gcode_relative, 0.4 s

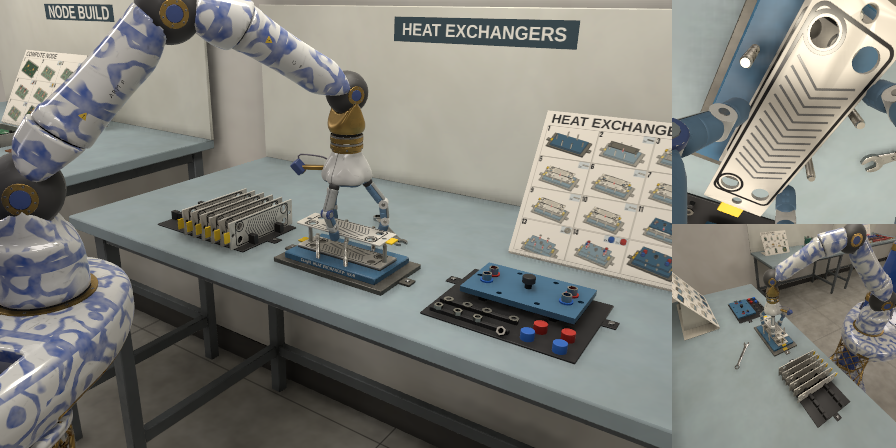R 385 -413 80, 2 1 -100, 92 -38 1, 97, tips 0 -36 148, 57 35 147, -57 35 147. Base. Camera -675 -660 496, 91 23 -35, 24 -97 -1

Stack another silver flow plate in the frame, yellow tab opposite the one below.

G91 G1 X-0.1 Y-0.6 Z-3.3 A-0.3 B0.4 C0.0 S82.0
